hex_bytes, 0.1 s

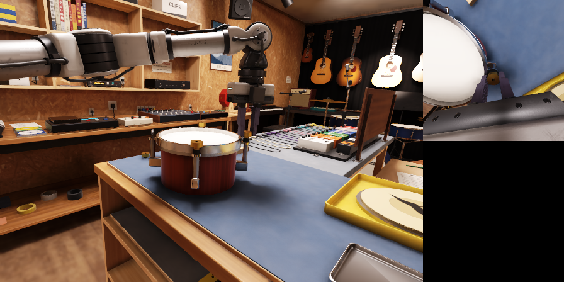R 99 112 583, 0 100 -1, 95 0 31, 24. Base. Camera 263, 1 24 97, 100 -5 0

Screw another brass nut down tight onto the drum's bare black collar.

800800800802803ADFFFE800800800
